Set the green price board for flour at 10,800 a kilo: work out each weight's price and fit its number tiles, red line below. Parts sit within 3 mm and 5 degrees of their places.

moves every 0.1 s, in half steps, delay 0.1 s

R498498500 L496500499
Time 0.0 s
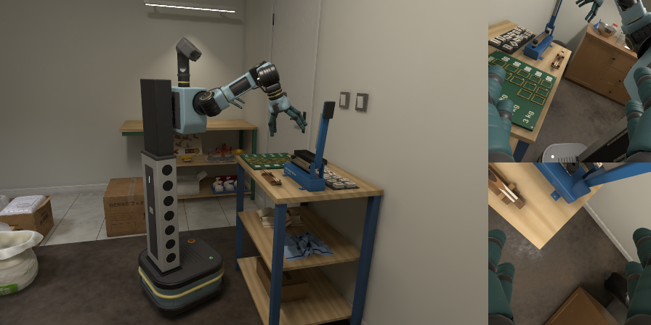C516 R545545548540591514584470454111t519434631i519566631m481566631r481434631e519492616 L485532740535518408417461460112t519566631i519434631m481434631r481566631e401559769

R498492500 L496494499
R496478499e500482502 L496478499e502480500
R496462499e500464502 L498462500e502462500
R496452499e502450502 L498450500e502450498
R496454499e502452502 L496454499e500452498
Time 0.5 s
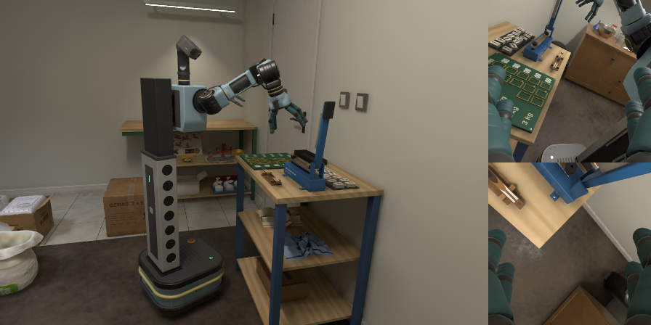C516 R545541548540591514584470454111t519434631i519566631m481566631r481434631e519489616 L485528740535519408417461460112t519566631i519434631m481434631r481566631e402556769

R498468502e502466502 L496468499e500466498
hold
hold
R498498500
hold
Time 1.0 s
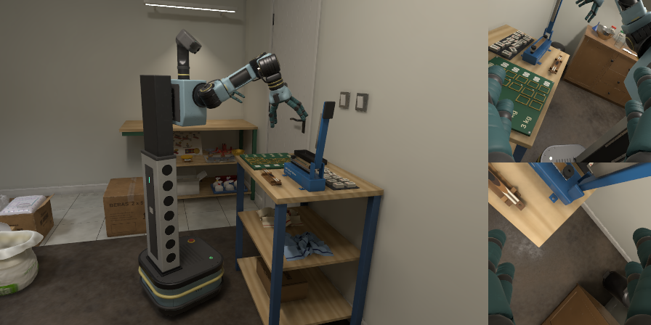C516 R545536548540591514584470454111t519434631i519566631m481566631r481434631e520482616 L485523740535519408417461460112t519566631i519434631m481434631r481566631e401549769

hold
hold
B500500496
B501499488
B502498480
B503497472
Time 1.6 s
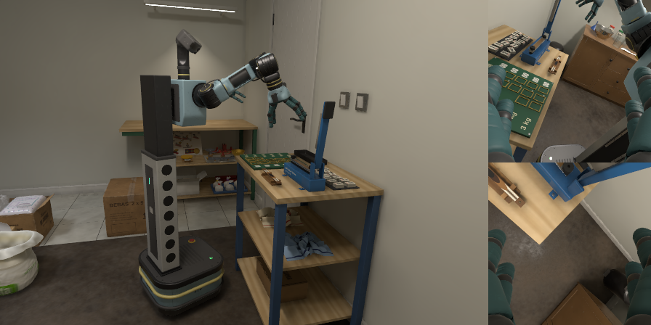C516 R543536545540591513583470452111t519434631i519566631m481566631r481434631e519482615 L486523739533518407416461462112t519566631i519434631m481434631r481566631e403549769

B504496465
B504496457
B505495450
B505495444
B506494438
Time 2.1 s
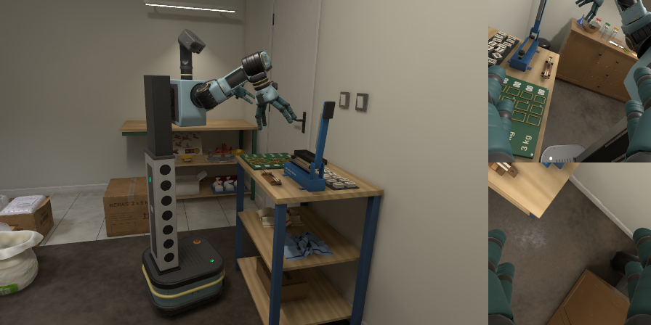C516 R528536526542591507575470441111t519434631i519566631m481566631r481434631e516482600 L502523726519518404411461475112t519566631i519434631m481434631r481566631e422549768

B506493433
B507493428
B507493424
B508492420
B508491417
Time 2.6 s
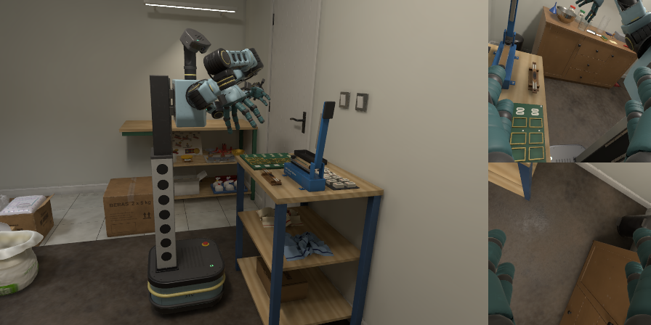C516 R497536499542591496557470423111t519434631i519566631m481566631r481434631e505482574 L523523699493519402408461499112t519566631i519434631m481434631r481566631e456549761

B508491415
B508491414
B508492414
B508492414
B508492415
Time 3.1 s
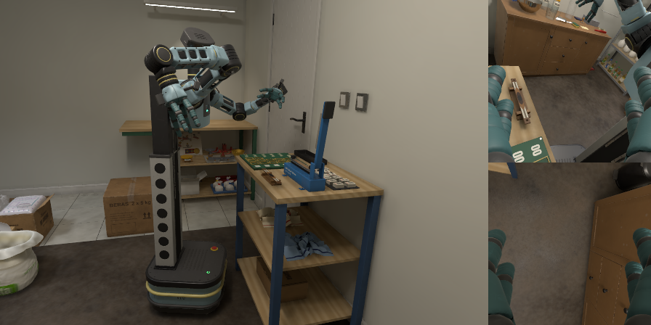C516 R452536478539591483530470409111t519434631i519566631m481566631r481434631e483482548 L538523660463519409412461527112t519566631i519434631m481434631r481566631e493549741

B508491417
B508492420
B508492423
B507493426
B506493431
